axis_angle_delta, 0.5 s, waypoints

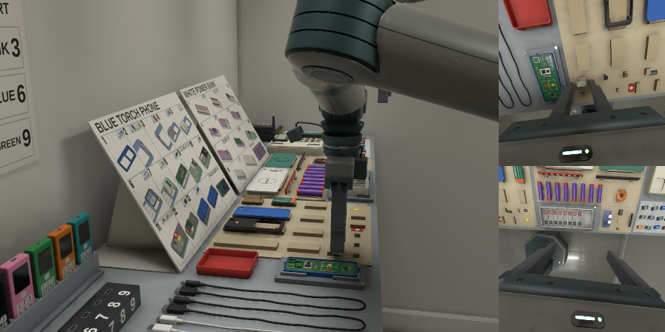R 451 -435 233, 0 0 -100, 0 -100 0, 128. L 486 90 29, 0 0 -100, 10 -99 0, 40. Base. Camera 358 997 412, 30 -92 -26, -95 -31 -1

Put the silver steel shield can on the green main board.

right position: 0.0 0.0 0.0
left position: 0.1 0.1 -0.9; gripper: 3.2
base: 0.0 0.0 0.0
